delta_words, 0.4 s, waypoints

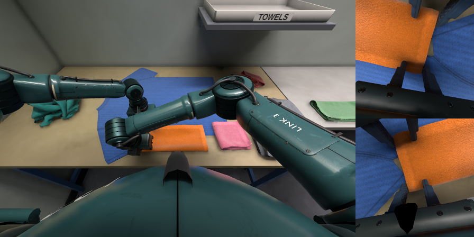R -135 480 247, 11 95 28, 99 -10 -4, 34. L -135 481 350, 11 99 -7, -99 11 -1, 36. Base. Head 0 50. Camera 1306, 0 77 64, 100 0 0

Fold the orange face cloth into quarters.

R down 2 away 1 L down 3 close 1 B500500500
